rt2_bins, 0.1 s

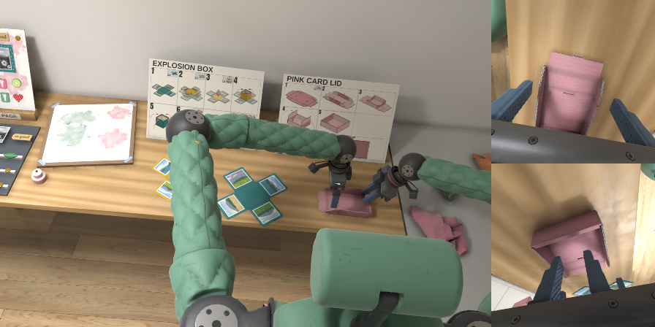R 739 -225 63, 9 46 -88, -98 18 0, 30. L 748 -112 66, 0 -7 -100, 100 -5 0, 110. Base. Camera -249 225 1314, 66 -2 -75, 4 -100 6

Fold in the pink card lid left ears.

0 128 133 122 144 127 132 185 128 129 128 130 127 128 0 128 128 128
